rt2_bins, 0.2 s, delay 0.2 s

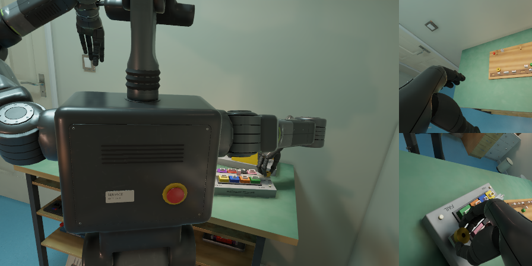R 383 -543 79, 0 -1 -100, -27 96 0, 24, tips 15 28 123, 24 67 125, 6 67 124, -10 40 65, -21 39 59. L 386 123 500, 0 0 -100, -100 0 0, 96, tips 15 12 123, 21 -106 124, 4 -106 125, -13 -107 122, -28 -104 102. Base. Camera -529 19 598, 91 -24 -34, -23 -97 9

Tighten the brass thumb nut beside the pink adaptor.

0 128 129 128 128 127 39 238 129 130 128 128 126 128 128 127 127 128 128 126 129 129 127 127 128 128 128 128 128 0 128 128 128 128 128 128 128 128 128 128 128 128 128 128 128 128 128 128
